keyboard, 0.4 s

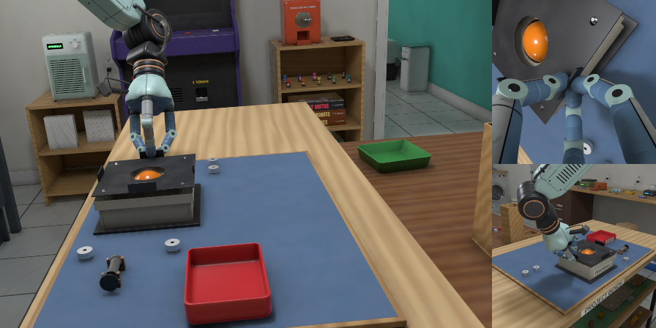R -191 306 907, 4 80 -59, -5 60 80, 1, tips 0 -14 145, 4 2 146, -5 3 145. Base. Camera 388, -2 35 94, 100 6 0

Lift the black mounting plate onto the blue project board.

> r16 z36
